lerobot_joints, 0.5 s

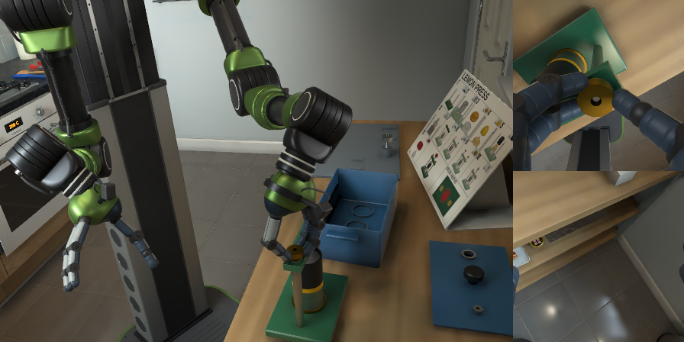R joints 34 -11 135 41 -105 53, 456 -357 213, 67 -24 -71, 1 -95 32, 126, tips 0 -75 146, 12 74 147, -12 74 147. L joints -25 45 61 38 -92 111, 645 -115 200, 1 1 -100, -17 -98 -1, 19, tips 0 19 143, 12 -17 145, -12 -18 146. Torso joints 708. Base. Camera 1102 -579 707, -67 58 -47, 69 72 -9
{"right_j1.pos": 33.6, "right_j2.pos": -11.3, "right_j3.pos": 135.3, "right_j4.pos": 41.3, "right_j5.pos": -105.3, "right_j6.pos": 52.6, "right_grip.pos": 100, "right_thumb_x.pos": 0.0, "right_thumb_y.pos": -74.9, "right_thumb_z.pos": 145.6, "right_index_x.pos": 11.5, "right_index_y.pos": 73.7, "right_index_z.pos": 146.7, "right_middle_x.pos": -11.5, "right_middle_y.pos": 73.7, "right_middle_z.pos": 146.7, "left_j1.pos": -25.0, "left_j2.pos": 44.6, "left_j3.pos": 61.1, "left_j4.pos": 37.8, "left_j5.pos": -92.4, "left_j6.pos": 111.0, "left_grip.pos": 15, "left_thumb_x.pos": 0.0, "left_thumb_y.pos": 18.5, "left_thumb_z.pos": 143.4, "left_index_x.pos": 11.5, "left_index_y.pos": -16.7, "left_index_z.pos": 145.5, "left_middle_x.pos": -11.5, "left_middle_y.pos": -18.4, "left_middle_z.pos": 145.7, "t1.pos": 707.7, "forward.pos": 0.0, "left.pos": 0.0, "turn_left.pos": 0.0}

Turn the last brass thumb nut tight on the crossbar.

{"right_j1.pos": 33.6, "right_j2.pos": -11.3, "right_j3.pos": 135.4, "right_j4.pos": 41.3, "right_j5.pos": -105.3, "right_j6.pos": 52.6, "right_grip.pos": 100, "right_thumb_x.pos": 0.0, "right_thumb_y.pos": -74.8, "right_thumb_z.pos": 145.6, "right_index_x.pos": 11.5, "right_index_y.pos": 73.6, "right_index_z.pos": 146.8, "right_middle_x.pos": -11.5, "right_middle_y.pos": 73.6, "right_middle_z.pos": 146.8, "left_j1.pos": -25.0, "left_j2.pos": 55.7, "left_j3.pos": 39.8, "left_j4.pos": 39.1, "left_j5.pos": -108.9, "left_j6.pos": 75.1, "left_grip.pos": 19, "left_thumb_x.pos": 0.0, "left_thumb_y.pos": 20.4, "left_thumb_z.pos": 143.5, "left_index_x.pos": 11.5, "left_index_y.pos": -18.4, "left_index_z.pos": 145.6, "left_middle_x.pos": -11.5, "left_middle_y.pos": -20.1, "left_middle_z.pos": 145.8, "t1.pos": 707.6, "forward.pos": 0.0, "left.pos": 0.0, "turn_left.pos": 0.0}
